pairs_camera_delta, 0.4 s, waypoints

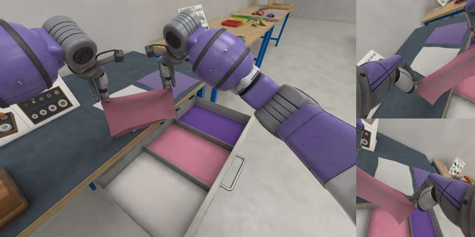R -41 -116 571, 0 75 66, -35 -62 70, 0, tips 13 42 123, 22 49 125, 4 55 125, -12 47 122. L -229 -67 515, 0 75 66, 36 62 -70, 0, tips 17 -40 123, 17 -53 124, 4 -49 126, -12 -47 122. Base. Head -20 41. Camera 1296, 0 -75 -66

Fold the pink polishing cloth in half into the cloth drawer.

R: position x=+1 y=+0 z=+1 rotation rx=-0.1 ry=+0.1 rz=+0.0 thumb thumb_x=+6 thumb_y=+26 thumb_z=-13 index index_x=-3 index_y=-19 index_z=-9 middle middle_x=+0 middle_y=-8 middle_z=-3 ring ring_x=+0 ring_y=+0 ring_z=+0 | L: position x=+1 y=+0 z=+1 rotation rx=+0.0 ry=+0.0 rz=+0.1 thumb thumb_x=+2 thumb_y=-26 thumb_z=-13 index index_x=+3 index_y=+15 index_z=-7 middle middle_x=+1 middle_y=+11 middle_z=-6 ring ring_x=+0 ring_y=+0 ring_z=+0 | base forward=+1 left=+7 turn_left=-1.8
